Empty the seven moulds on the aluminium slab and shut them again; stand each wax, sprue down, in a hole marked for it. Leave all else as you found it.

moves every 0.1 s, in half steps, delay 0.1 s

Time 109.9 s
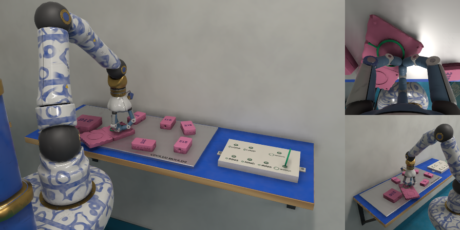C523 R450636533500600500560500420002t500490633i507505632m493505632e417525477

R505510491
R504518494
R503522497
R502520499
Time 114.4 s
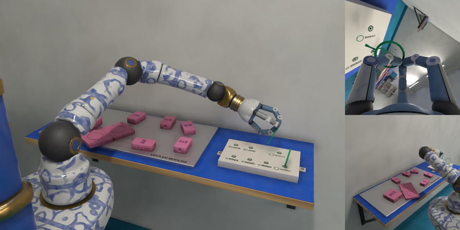C523 R593614490582534453529406484002t500490633i507505633m493505633e464572509

R510512498499498498500
hold
hold
R512508502
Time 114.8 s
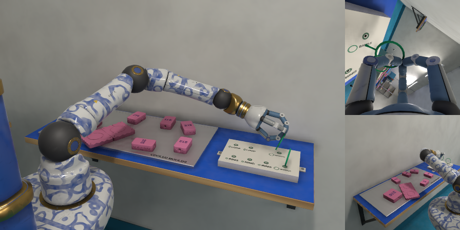C523 R598617489583531454528405485002t500490633i507505633m493505633e468577509

R521516505
R519516503
R506508500
R500504500
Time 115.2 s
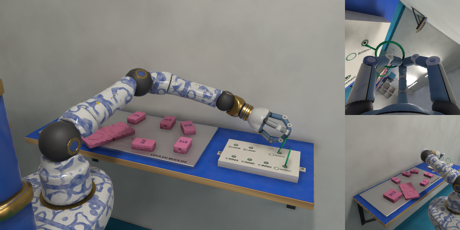C523 R601620490583531454528405485002t500490633i507505633m493505633e471580507

R500502500
hold
hold
R501500497
R503502497
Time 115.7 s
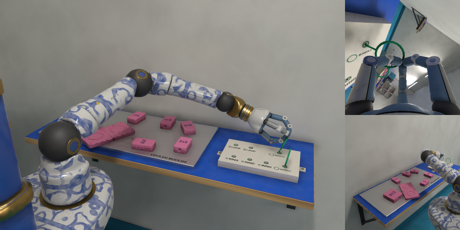C523 R601620490583531454528405485002t500490633i507505633m493505633e471580507

R505504496
R504504499
R502502499
R500502500
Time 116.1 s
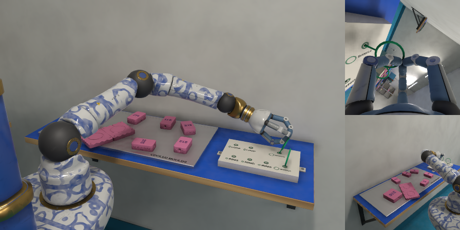C523 R602621489583531454528405485002t500490633i507505633m493505633e472581507

hold
hold
hold
R494502502494500491500
R489504504489500483500
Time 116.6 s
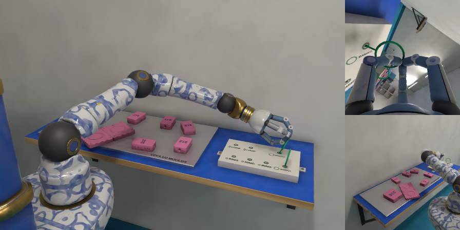C523 R602621489583531454528405485002t500490633i507505633m493505633e472581507

R487504510488500479500
R486502508488500481500
R486502508493500488500
R488504507498500494500
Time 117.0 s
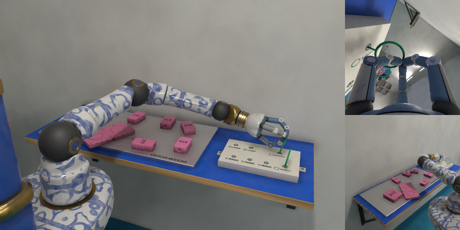C523 R599622491586517452515401493002t500490633i507505633m493505633e467592513

hold
hold
hold
Rt500503498i499498499m501498499
